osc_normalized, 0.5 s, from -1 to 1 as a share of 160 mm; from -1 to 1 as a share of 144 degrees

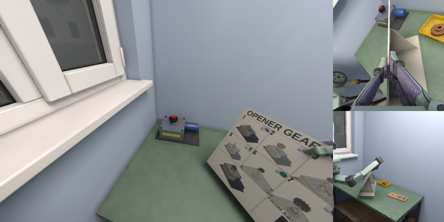R 551 -297 303, 26 71 -65, 57 -66 -49, 3. Base. Camera 242 27 538, 82 26 -51, 30 -95 0

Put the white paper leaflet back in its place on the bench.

[0.091, 0.688, -0.067, -0.002, -0.001, 0.134, 1.00, 0.000, 0.000, 0.000]
